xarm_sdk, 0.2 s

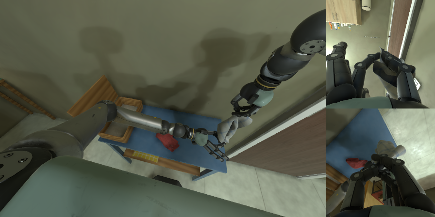R 476 -236 350, 0 0 -100, -50 -87 0, 0, tips 0 -3 142, 23 -11 141, 0 10 149, -23 -12 141. L 404 -230 179, 0 -99 -13, 100 0 0, 0, tips 0 8 145, 23 -81 143, 0 -5 148, -23 -87 141. Base. Camera 129 16 727, 60 14 -79, 23 -97 0
right.set_servo_cartesian([476.2, -236.5, 349.6, -179.7, 0.0, -29.9])
right.set_gripper_position(0)
right.move_thumb(0.0, -2.9, 141.8)
right.move_index(23.0, -10.8, 140.9)
right.move_middle(0.0, 10.2, 149.0)
right.move_ring(-23.0, -12.0, 140.6)
left.set_servo_cartesian([404.1, -229.7, 178.6, -179.1, 82.5, 91.0])
left.set_gripper_position(0)
left.move_thumb(0.0, 7.8, 144.5)
left.move_index(23.0, -81.5, 143.5)
left.move_middle(0.0, -4.7, 147.6)
left.move_ring(-23.0, -87.1, 141.2)
base.move(0.0, 0.0, 0.0)

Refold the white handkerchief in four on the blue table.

right.set_servo_cartesian([477.1, -240.4, 343.7, -179.7, 0.1, -37.9])
right.move_thumb(0.0, 13.1, 131.8)
right.move_index(23.0, -11.0, 141.0)
right.move_middle(0.0, -10.6, 139.1)
right.move_ring(-23.0, -12.4, 140.7)
left.set_servo_cartesian([388.8, -227.0, 184.1, -176.9, 78.5, 92.6])
left.move_thumb(0.0, -16.2, 130.1)
left.move_index(23.0, -77.5, 145.5)
left.move_middle(0.0, 34.6, 120.0)
left.move_ring(-23.0, -87.4, 141.0)
base.move(0.0, 0.2, 0.0)
